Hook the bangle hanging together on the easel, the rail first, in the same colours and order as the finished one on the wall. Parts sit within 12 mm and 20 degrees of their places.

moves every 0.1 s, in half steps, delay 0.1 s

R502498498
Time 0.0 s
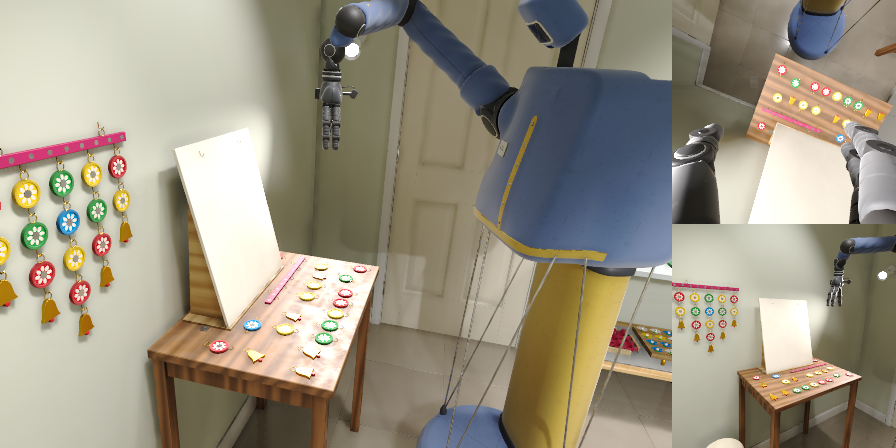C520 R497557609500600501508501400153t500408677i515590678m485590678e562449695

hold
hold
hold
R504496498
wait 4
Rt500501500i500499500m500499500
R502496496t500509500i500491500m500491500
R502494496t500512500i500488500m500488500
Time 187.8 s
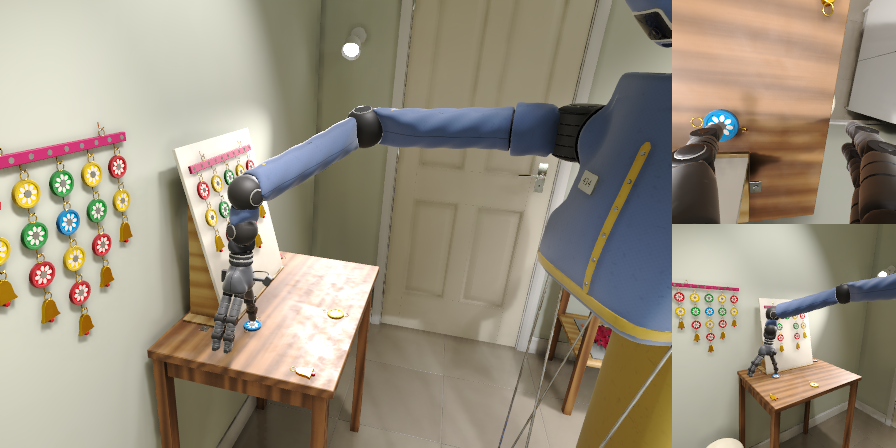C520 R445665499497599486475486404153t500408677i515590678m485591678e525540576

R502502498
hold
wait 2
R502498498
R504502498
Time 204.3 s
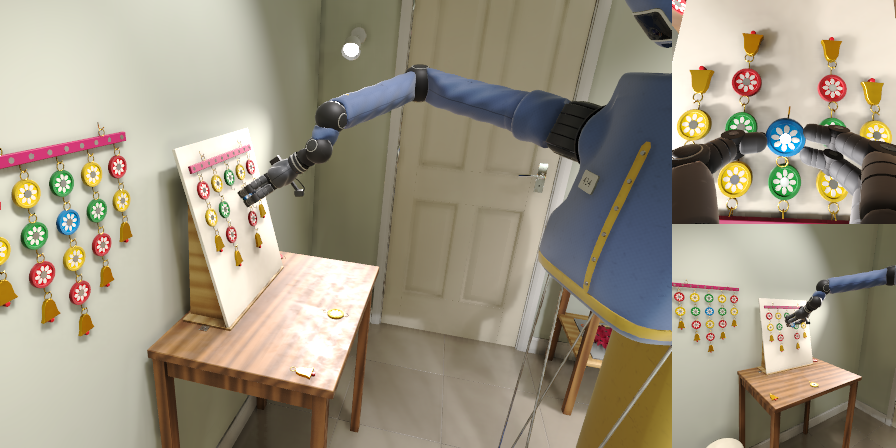C520 R440596568423560520475500403040t500469659i515531661m485530660e572510635

hold
R502496498
hold
hold
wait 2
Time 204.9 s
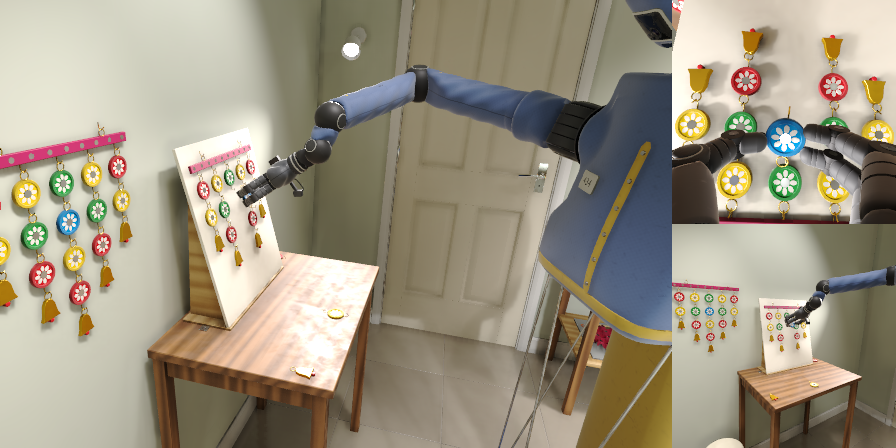C520 R439596569423560520475500403040t500469659i515531661m485530660e572510635

R498498496506500498500
R492498496512500498500
R486500496512502498500
R484502500510502498500e476492478
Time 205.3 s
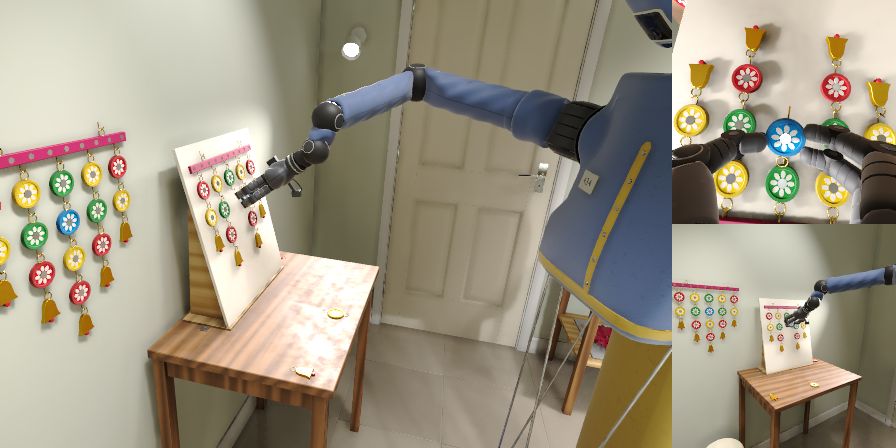C520 R438596568423560523475505403040t500469659i515531661m485530660e569510633

R486502500
R490500502
R496502502502500504500
R496502500502500506500
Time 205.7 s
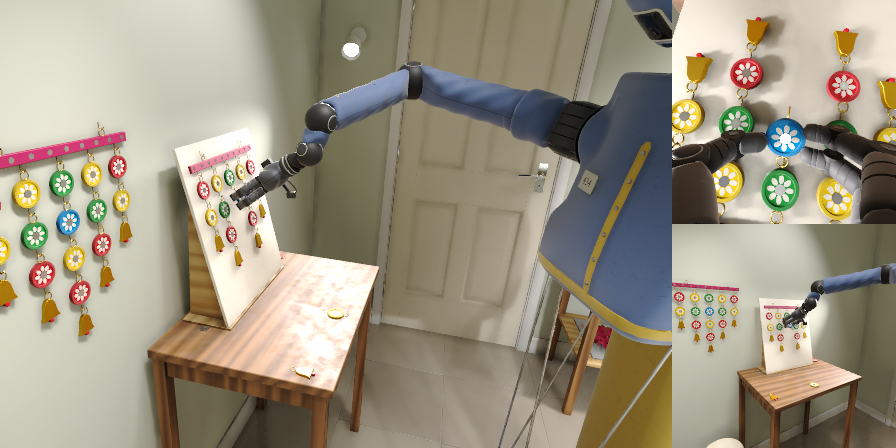C520 R434597569424560525474508404040t500469659i515531661m485530660e565508629

R496504498502500512500
R494504496504500518500t500511494
R496508498504500524500
R498508498504500524500e512520512
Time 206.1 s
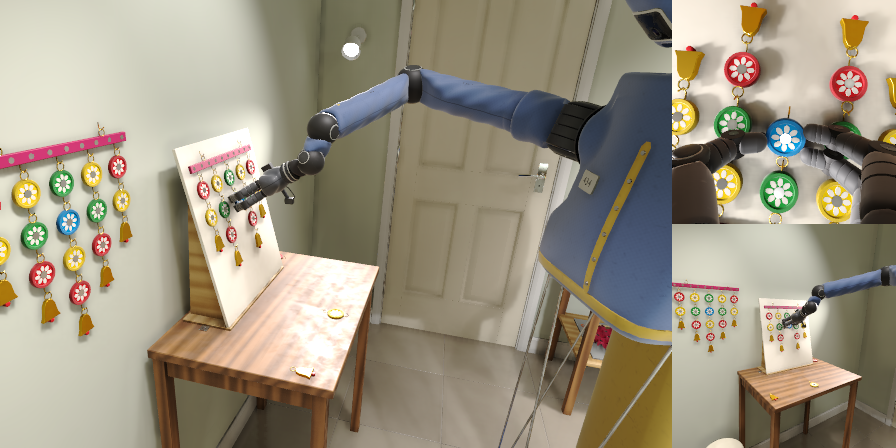C520 R432599569417549527473508404040t500469659i515532661m485530661e566512631

R502508500504500522500
R502504498504498516500
R504502498502498510500
hold
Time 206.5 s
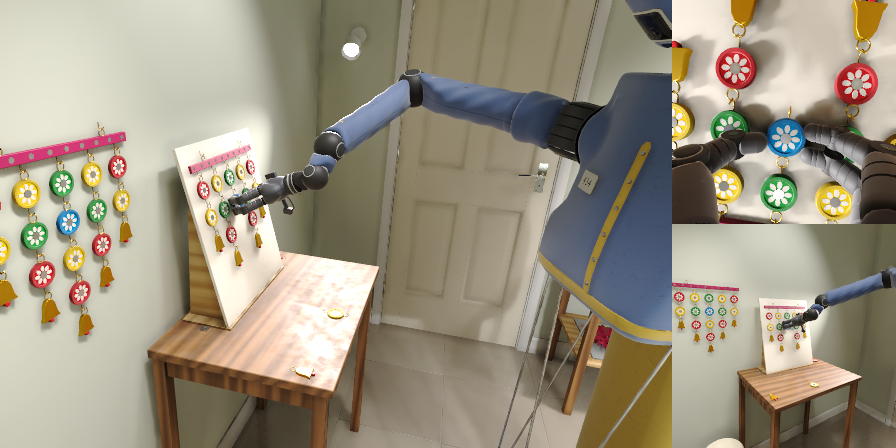C520 R432600570412539528472508404040t500469658i515532661m485531661e567514632

hold
hold
R502500498t500505498i500495499m500496499
Rt500500501i500499500m500499500
R504500498t500498500i500502500m500502500
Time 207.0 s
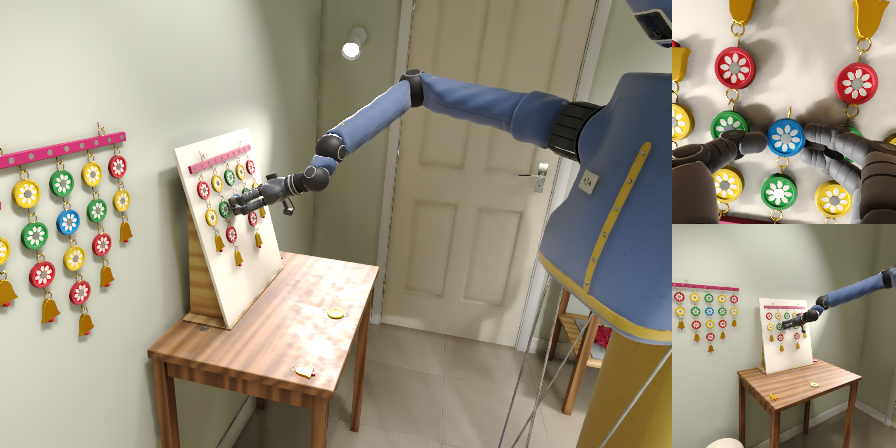C520 R432600570412538528473507404040t500469658i515532661m485531661e568514632

R508496496t500497500i500504500m500503500
R516492494t500496500m500504500
R528490491t500497500
R544490487500502496500i500500499m500501499
